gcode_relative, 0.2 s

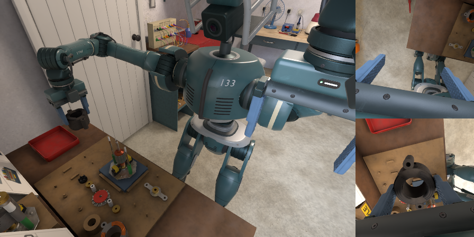R 403 -373 234, 0 0 -100, -100 1 0, 72. L 381 258 448, 0 0 -100, 0 -100 0, 110. Base. Camera 635 229 640, -65 -45 -61, -58 82 1

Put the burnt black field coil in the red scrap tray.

T1 G91 G1 X7.1 Y-46.3 Z-15.3 A0.0 B0.0 C0.0 S59.6
